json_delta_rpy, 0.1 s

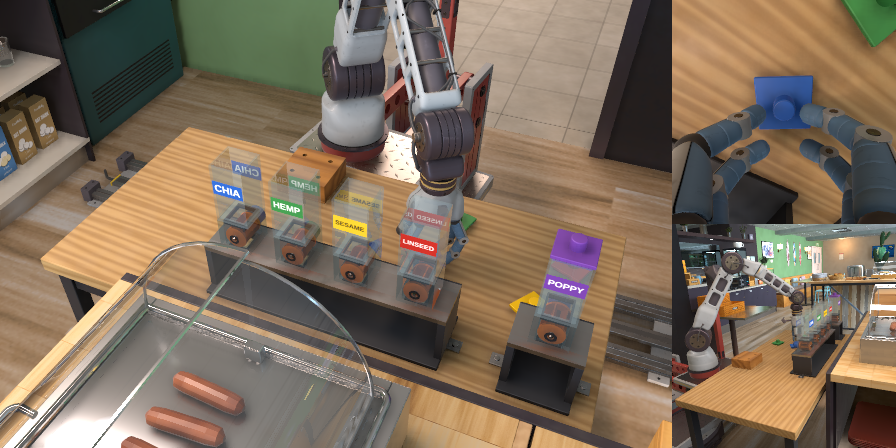R 703 380 41, 0 0 -100, -64 77 0, 29, tips 19 -23 146, 18 22 145, -18 22 145, -18 -22 146. Base. Camera 1538 699 865, -65 -40 -65, -52 86 -1

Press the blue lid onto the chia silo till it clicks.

{"arm": {"position": {"x": -0.3, "y": -0.3, "z": -3.3}, "grip": 0.18, "thumb": {"thumb_x": 0.0, "thumb_y": 4.0, "thumb_z": -1.3}, "index": {"index_x": 0.0, "index_y": -3.5, "index_z": -0.6}, "middle": {"middle_x": 0.0, "middle_y": -3.5, "middle_z": -0.6}, "ring": {"ring_x": 0.0, "ring_y": 3.5, "ring_z": -0.6}}}
